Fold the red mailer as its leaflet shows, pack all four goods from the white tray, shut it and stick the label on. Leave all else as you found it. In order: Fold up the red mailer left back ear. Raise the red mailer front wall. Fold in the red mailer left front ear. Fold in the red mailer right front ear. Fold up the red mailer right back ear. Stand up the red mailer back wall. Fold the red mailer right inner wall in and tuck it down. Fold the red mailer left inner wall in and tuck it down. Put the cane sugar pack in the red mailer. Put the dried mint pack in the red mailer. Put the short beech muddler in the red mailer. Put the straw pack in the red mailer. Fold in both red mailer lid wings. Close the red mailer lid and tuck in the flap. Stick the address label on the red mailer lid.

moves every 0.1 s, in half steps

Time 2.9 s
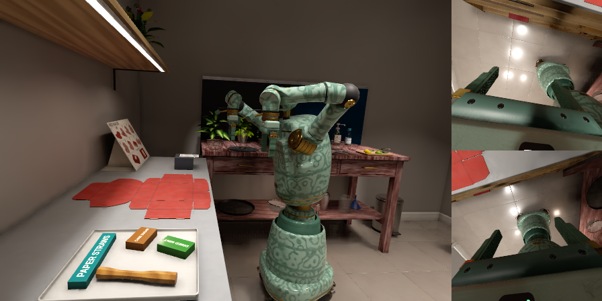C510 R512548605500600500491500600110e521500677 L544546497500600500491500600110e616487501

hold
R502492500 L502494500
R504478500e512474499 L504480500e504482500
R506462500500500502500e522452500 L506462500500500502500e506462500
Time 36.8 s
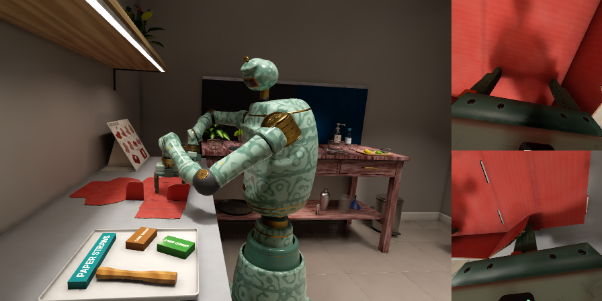C510 R460595568494598479493521598000e482520647 L446598513500600508600499505099e488564454

R436488441504502498500
R460488423509502493500
R486490417511500489500
R510492423513500489500
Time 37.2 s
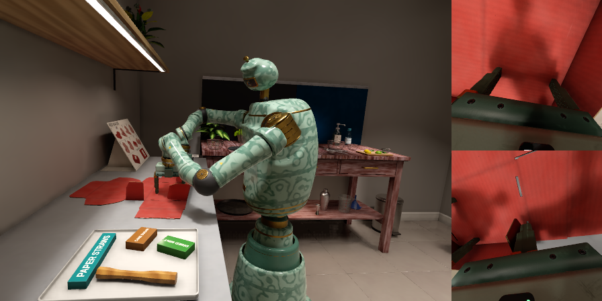C510 R452593552499599486494514599000e469517630 L446598513500600508600499505099e488564455

R525496440513500493500
R530500456510502497500
R528500472
R521500484500500500500
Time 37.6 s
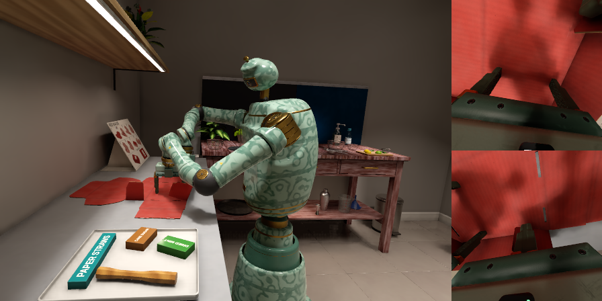C510 R458592543501600492495508600000e464514617 L446598513500600508600499505099e488564455

R511500493
R502498496
R498480498
R498458500
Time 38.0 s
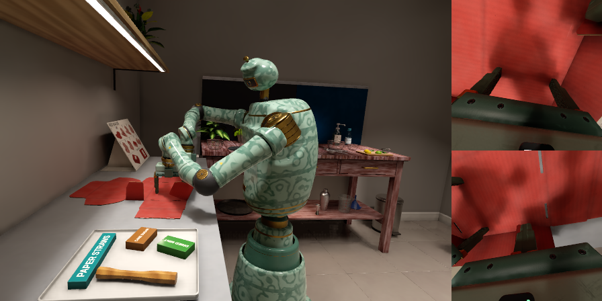C510 R459589542501600491495509600000e463513616 L446598513500600508600499505099e488564454

R498434500
R494420504
R475430518504500500500
R451450536506500500500
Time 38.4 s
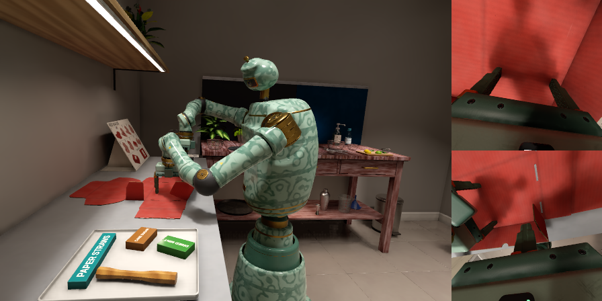C510 R457576544500600492495508600000e466503618 L446598513500600508600499505099e488564455

R430478553508500499500
R417496562510500499500
R415504566510500501500
R413506565510500501500
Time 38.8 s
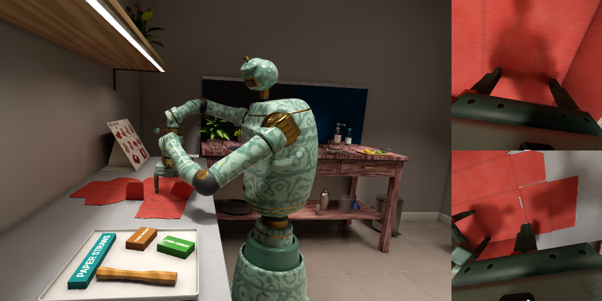C510 R439573558501600499495501600000e468503623 L446598513500600508600499505099e488564454

R413506565510500501500
R413504565510500501500
R419504560510500503500
R428506553510500503500
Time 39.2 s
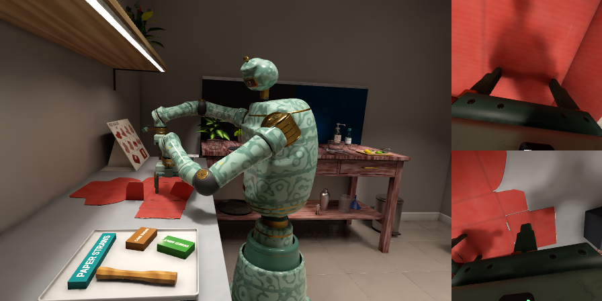C510 R423573569501600505495495600000e467506623 L446598513500600508600499505099e488564454

R445504540508500501500
R462502527506500500500
R479502512
R492502503
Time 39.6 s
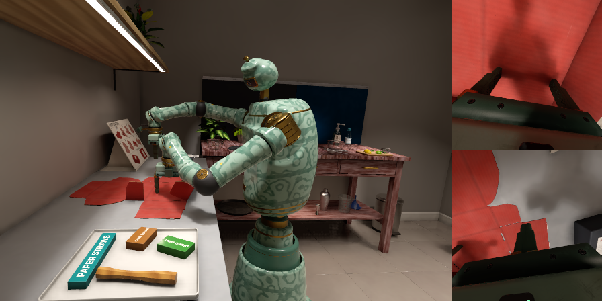C510 R415574576501600509495491599000e466507621 L446598513500600508600499505099e488564454

R498502500
hold
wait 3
R496502500
hold
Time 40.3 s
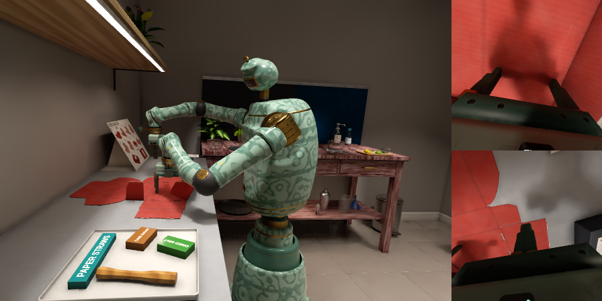C510 R415574576500600509495491599000e466508621 L446598513500600508600499505099e488564454

R496502498
hold
hold
hold
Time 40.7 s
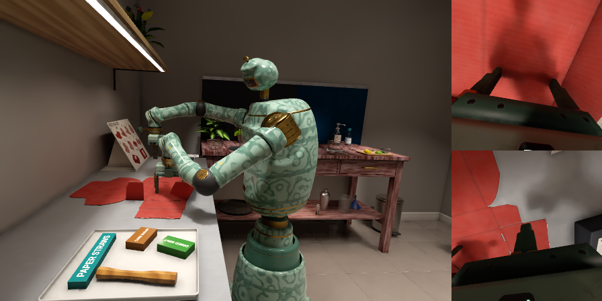C510 R415574575500600509495491599000e466508621 L446598513500600508600499505099e488564454

R498522502
R498544502
R498568502
R498580502500498500500
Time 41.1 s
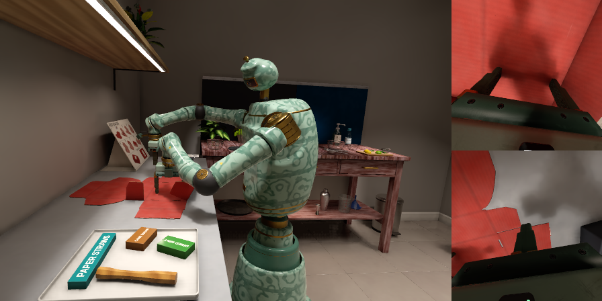C510 R415584576500600509495491599000e465512621 L446598513500600508600499505099e488564454

R498580500
R498570498
R498554498
R498536496
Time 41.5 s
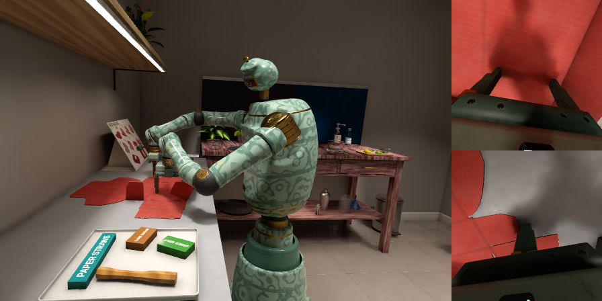C510 R415598575500600509494491599000e464521619 L446598513500600508600499505099e488564454

R499518490
R499506484
R499506482
R499504486
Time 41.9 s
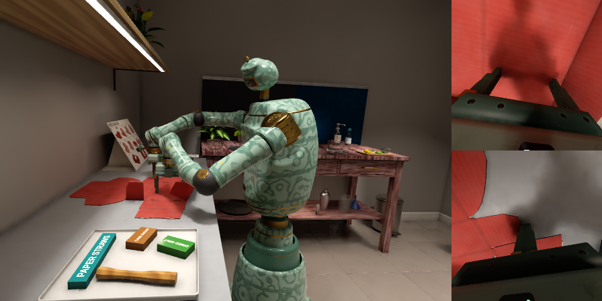C510 R415598574500600510494490599000e464522618 L446598513500600508600499505099e488564455

R499502490
R499500492
R499498492
R498494494
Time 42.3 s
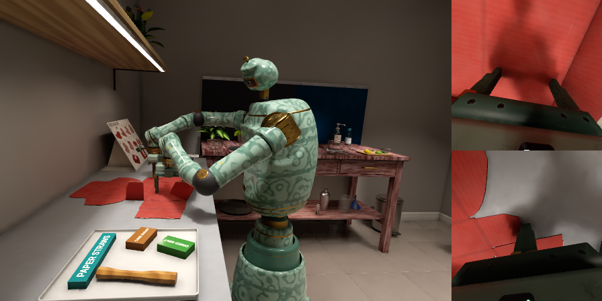C510 R415598574500600510494490599000e463521617 L446598513500600507600499505099e488564454

R499488492
R499484490
R499476488
R499468484
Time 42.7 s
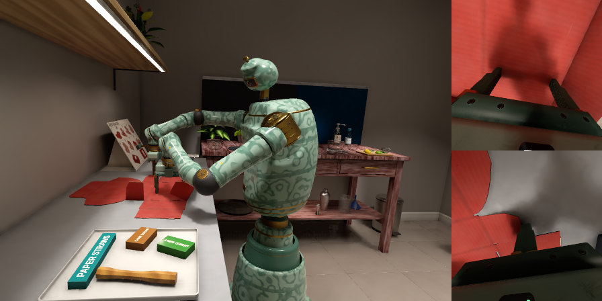C510 R415594573500600510494490599000e463520617 L446598513500600507600499505099e488564454

R500462478
R500468478
R500494494
R499526514
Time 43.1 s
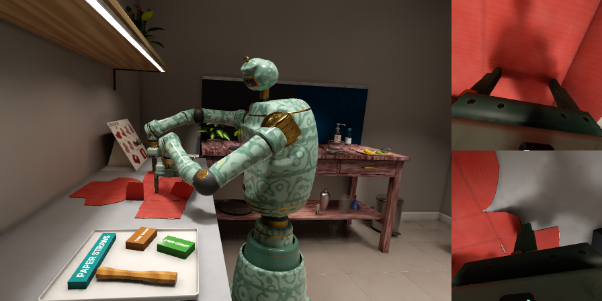C510 R415591572500600510494490599000e463517617 L446598513500600508600499505099e488564454

R498546520
R499548516
R500530500
R499508486
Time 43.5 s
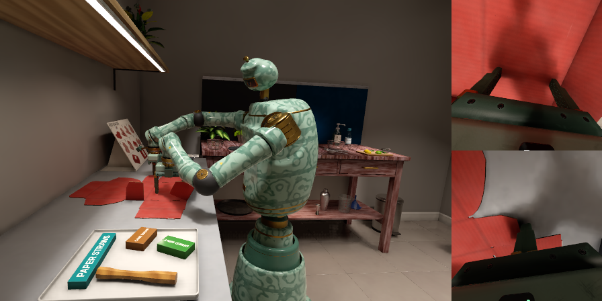C510 R415598574500600509494491599000e464522618 L446598513500600508600499505099e488564454

R500480480
R500462478
R500454472e497466488
R501456466
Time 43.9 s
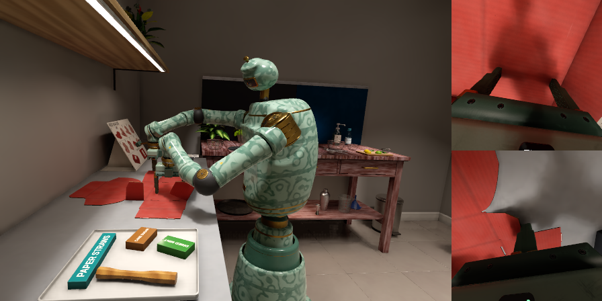C510 R415591571500600509494491599000e463517616 L446598513500600507600499505099e488564454

R501460460
R501466456
R502476452
R502486448
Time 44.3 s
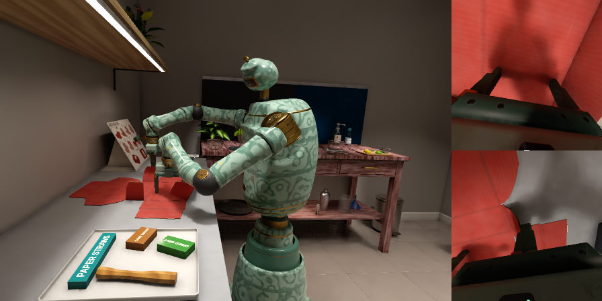C510 R415583561500600509494491599000e462513611 L446598513500600508600499505099e488564454

R500496448
R500504448
R500514450
R500520454
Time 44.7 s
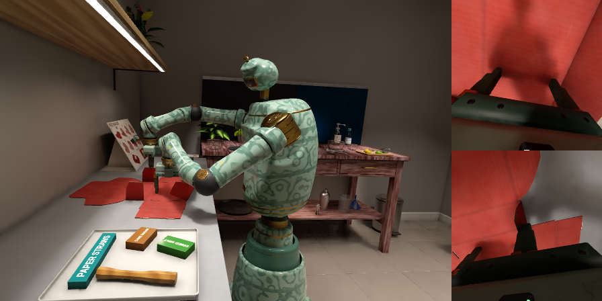C510 R416585551500600509494491599000e460513602 L446598513500600508600499505099e488564454

R499530460
R500540468
R500544478
R499540486
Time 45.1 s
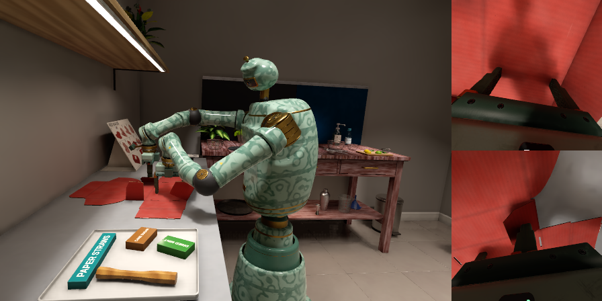C510 R416592544500600509494491599000e459518595 L446598513500600508600499505099e488564454

R499534492
R498526498
R498514500
R498504500
